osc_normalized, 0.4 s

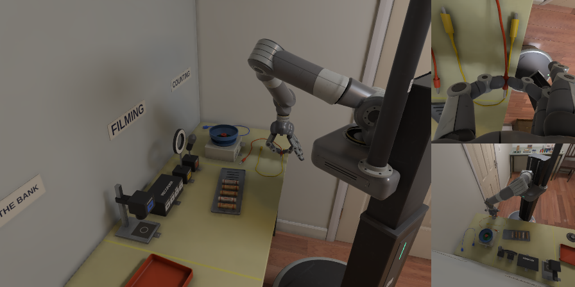R 483 -75 45, -7 4 -100, -77 -64 3, 4, tips 0 -9 157, 30 100 175, 0 18 158, -30 103 173. Base. Camera -378 960 834, 70 -52 -49, -60 -80 -1

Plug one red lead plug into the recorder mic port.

[0.007, 0.007, 0.086, -0.001, -0.006, 0.082, 1.00, 0.000, 0.000, 0.000, 0.000, -0.028, 0.008, 0.000, 0.008, 0.013, 0.000, 0.000, 0.000, 0.000, 0.000, 0.000]
